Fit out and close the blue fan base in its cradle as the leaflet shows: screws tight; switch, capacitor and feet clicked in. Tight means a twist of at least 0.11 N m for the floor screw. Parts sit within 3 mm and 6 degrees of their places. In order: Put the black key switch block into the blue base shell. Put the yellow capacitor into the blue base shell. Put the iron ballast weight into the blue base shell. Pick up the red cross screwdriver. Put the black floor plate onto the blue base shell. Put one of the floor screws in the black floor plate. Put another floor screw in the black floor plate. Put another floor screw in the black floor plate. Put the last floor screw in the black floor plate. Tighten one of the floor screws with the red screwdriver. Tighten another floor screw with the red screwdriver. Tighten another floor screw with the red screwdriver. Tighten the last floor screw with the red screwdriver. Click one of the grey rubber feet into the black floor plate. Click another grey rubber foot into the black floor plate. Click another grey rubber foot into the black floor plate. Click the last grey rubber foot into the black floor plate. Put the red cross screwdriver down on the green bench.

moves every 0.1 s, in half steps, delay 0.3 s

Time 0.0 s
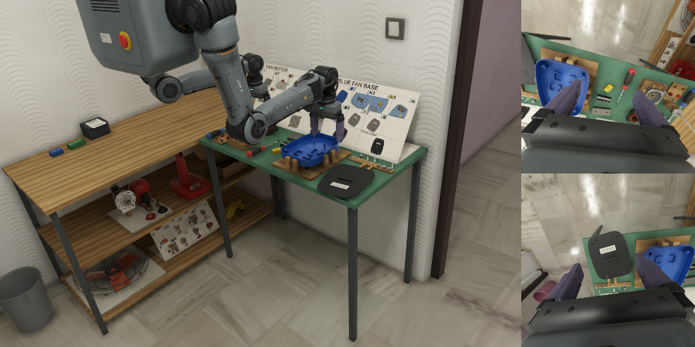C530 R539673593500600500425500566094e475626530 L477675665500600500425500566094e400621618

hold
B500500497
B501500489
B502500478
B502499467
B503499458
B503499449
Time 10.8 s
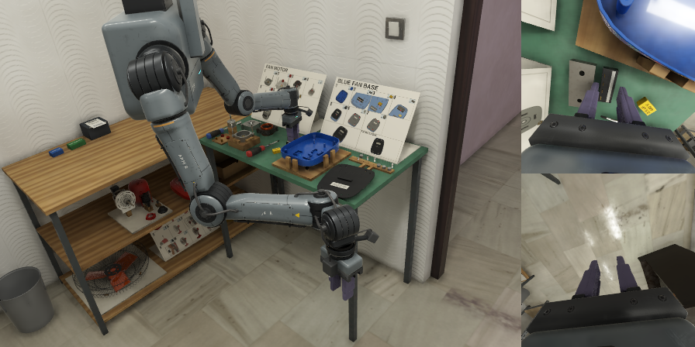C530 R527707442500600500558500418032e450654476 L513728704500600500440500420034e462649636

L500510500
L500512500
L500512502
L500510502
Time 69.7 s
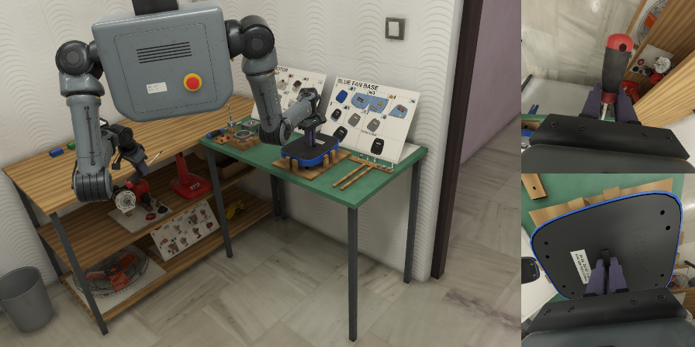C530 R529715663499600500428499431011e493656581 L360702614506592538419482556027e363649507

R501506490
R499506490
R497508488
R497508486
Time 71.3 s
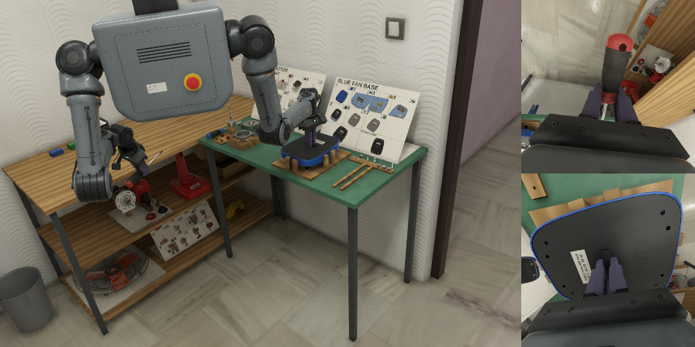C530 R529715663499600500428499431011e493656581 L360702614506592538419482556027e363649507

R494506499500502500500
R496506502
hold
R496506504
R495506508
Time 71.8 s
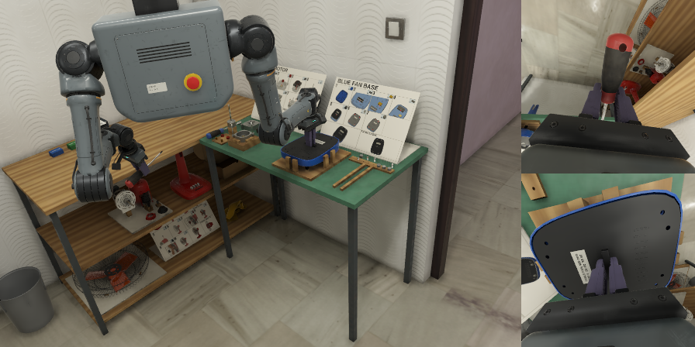C530 R529715663499600500427499432011e493656581 L360702614506592538419482556027e363649507

hold
R497504508
hold
R497504510
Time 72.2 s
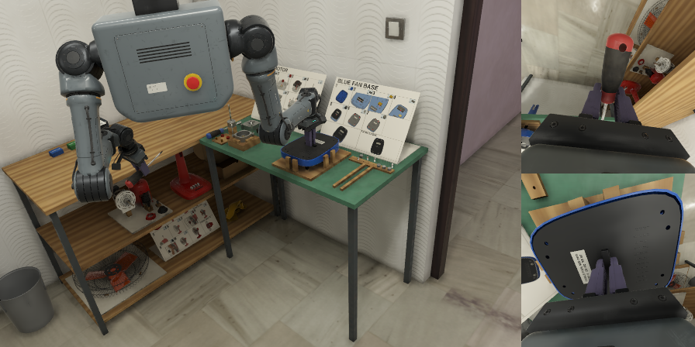C530 R529715664499600499427499431011e493656582 L360702614506592538419482556027e363649507

R501504512
R501504510
R500498504500500500500
hold
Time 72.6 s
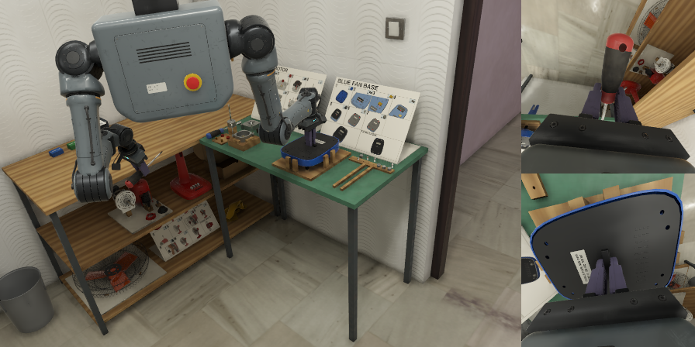C530 R529715664499600499427498431011e494656582 L360702614506592538419482556027e363649507

hold
hold
hold
R498500504502500500515
hold
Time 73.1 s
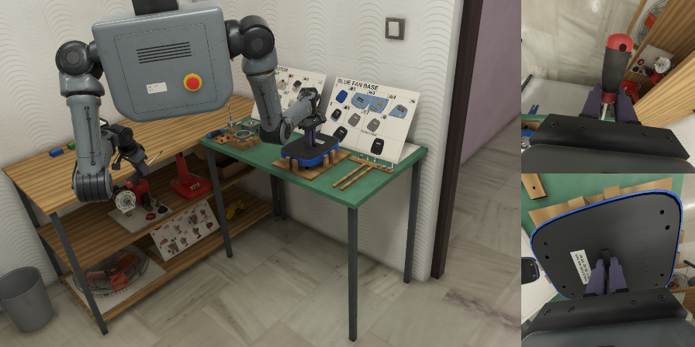C530 R529715664499600499427498431011e494656582 L360702614506592538419482556027e363649507

R500500504500500500500
hold
R500498500
R500486500
R500476500
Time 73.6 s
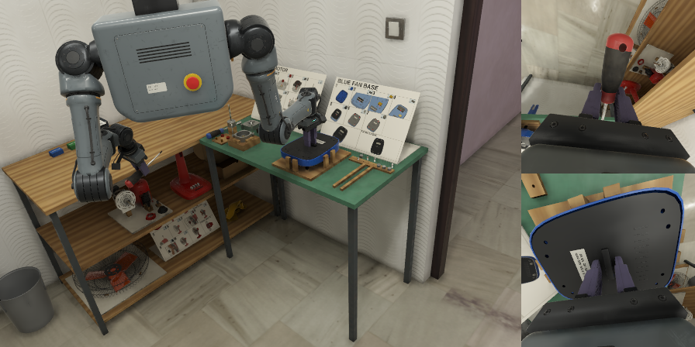C530 R529716664499600499427498431026e494656583 L360701614505592538419482556027e363649507

R500472502
R502476500500500500496
R523486494
R549496489
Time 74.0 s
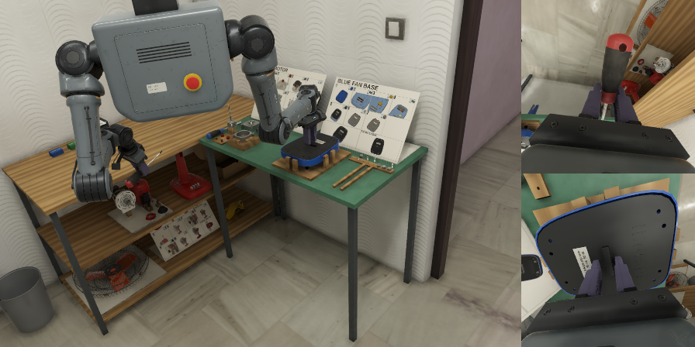C530 R529711664499600499427498431026e493656583 L360702614506592538419482556027e363649507

R574500485
R590500481
R601500478502500498500
R603500478
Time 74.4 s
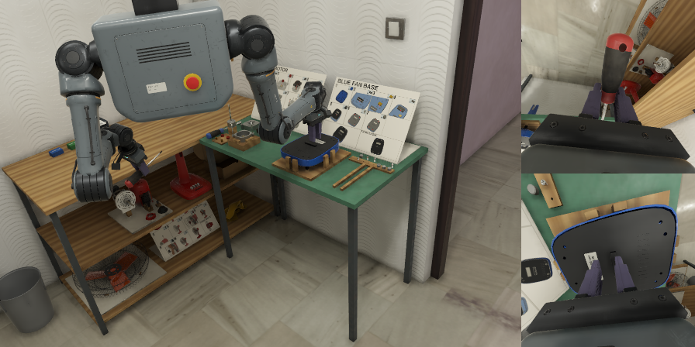C530 R538709662498600499427498431022e495655584 L360702614506592538419482556027e363649507

R600500480
R600498480500498498500
R601498478
R601502478
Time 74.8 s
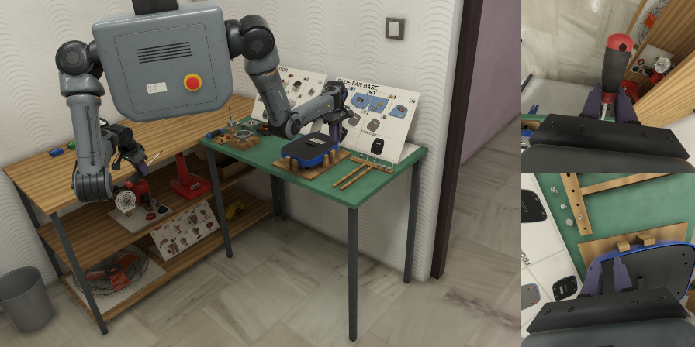C530 R561710658499600500427499431022e505652588 L360702614506592538419482556027e363649507

R590520481
R576540485
R545556490
R515562495
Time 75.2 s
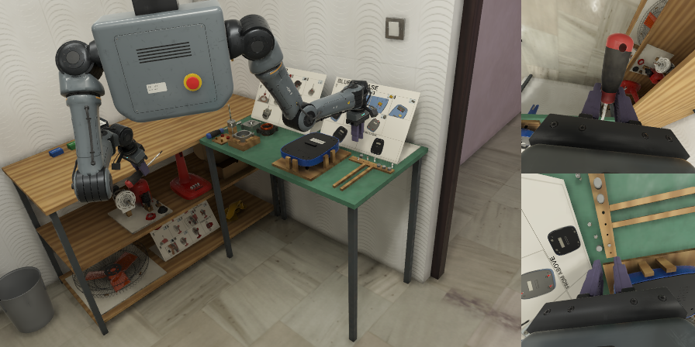C530 R582711653499600500428499431022e519647591 L360702614506592538419482556027e363649507

R498556500
R498540500
R500520500
hold
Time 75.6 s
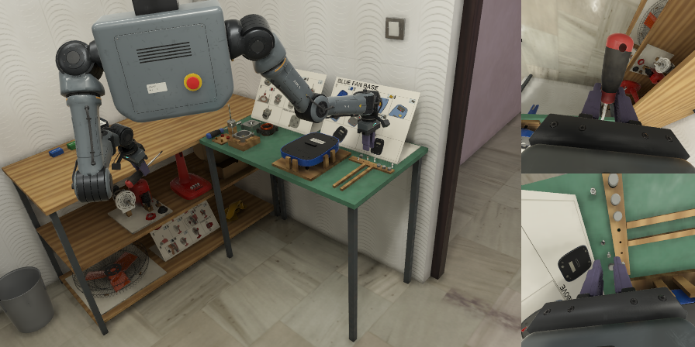C530 R588724652499600500428499431022e527642592 L360702614505592538419482556027e363649507

hold
hold
hold
hold
